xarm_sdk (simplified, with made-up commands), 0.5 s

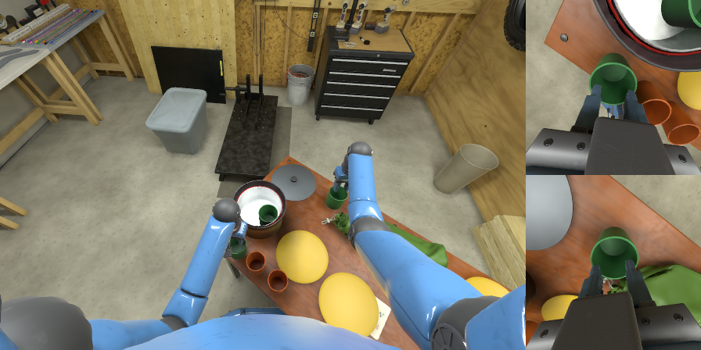R 615 -328 131, -1 1 -100, 5 -100 -1, 35. L 394 101 131, 0 0 -100, -21 -98 0, 35. Base. Head 0 54. Camera 104 -1 927, 59 0 -81, 0 -100 0
right.set_servo_cartesian([615.0, -327.8, 130.9, -179.7, 0.3, 3.1])
right.set_gripper_position(317)
left.set_servo_cartesian([394.2, 100.8, 131.2, 179.9, -0.1, -12.1])
left.set_gripper_position(316)
base.move(0.0, 0.0, 0.0)
head.move(0.0, 54.0)

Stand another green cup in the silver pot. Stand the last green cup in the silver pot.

right.set_servo_cartesian([616.2, -329.7, 130.4, -179.9, 0.2, 3.1])
left.set_servo_cartesian([393.9, 101.3, 131.2, 179.9, -0.1, -12.1])
base.move(0.1, 0.1, 0.0)
